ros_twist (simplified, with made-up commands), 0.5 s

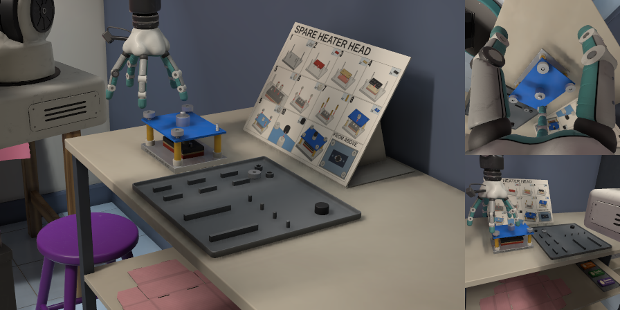R 522 282 145, 0 0 -100, 90 -44 0, 158, tips 0 -90 147, 86 -28 146, 52 72 147, -52 72 147, -85 -28 147. Base. Camera -484 -1125 645, 63 69 -36, 74 -67 1

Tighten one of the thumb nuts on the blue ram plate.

twist: {linear: {x: -0.001, y: -0.001, z: 0.000}, angular: {x: 0.00, y: 0.00, z: 0.43}}
gripper: {position: 0.149}
thumb: {thumb_x: 0.000, thumb_y: 0.022, thumb_z: 0.001}
index: {index_x: -0.017, index_y: 0.006, index_z: 0.001}
middle: {middle_x: -0.011, middle_y: -0.015, middle_z: 0.000}
ring: {ring_x: 0.010, ring_y: -0.014, ring_z: 0.000}
little: {little_x: 0.016, little_y: 0.006, little_z: 0.000}
cmd_vel: {linear: {x: 0.000, y: 0.000}, angular: {z: 0.000}}
